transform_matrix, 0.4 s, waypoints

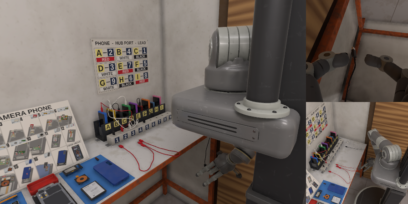R 289 -402 563, 64 -25 -72, 16 97 -19, 27, tips 0 -26 158, 30 123 158, 0 24 160, -30 122 159. Base. Camera -153 535 1267, 68 -68 -27, -72 -70 -4
matrix: -0.748 0.165 0.642 0.289 -0.001 0.968 -0.250 -0.402 -0.663 -0.188 -0.724 0.563; gripper: 0.027; thumb: 0.000 -0.026 0.158; index: 0.030 0.123 0.158; middle: 0.000 0.024 0.160; ring: -0.030 0.122 0.159
base: 0.000 0.000 0.000

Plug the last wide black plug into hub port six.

matrix: -0.759 -0.094 0.645 0.343 -0.297 0.930 -0.215 -0.417 -0.580 -0.354 -0.734 0.549; index: 0.030 0.125 0.157; middle: 0.000 0.025 0.160; ring: -0.030 0.125 0.157
